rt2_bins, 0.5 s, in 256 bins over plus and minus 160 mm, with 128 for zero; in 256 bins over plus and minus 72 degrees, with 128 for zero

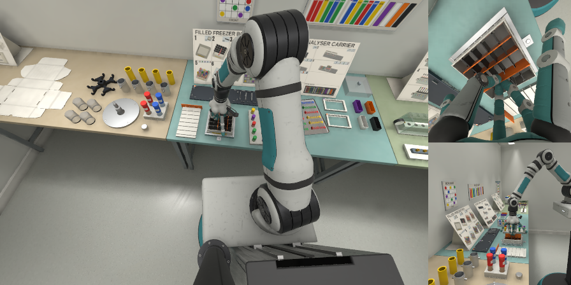R 551 134 75, 1 3 -100, 17 98 3, 2, tips 0 -8 146, 106 -35 136, 6 7 147, -7 7 147, -101 -33 138. Base. Camera 6 185 855, 45 -2 -89, -5 -100 0

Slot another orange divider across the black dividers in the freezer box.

0 128 128 115 128 128 128 255 128 128 128 128 128 128 128 128 128 128 128 128 128 128 128 128 128 128
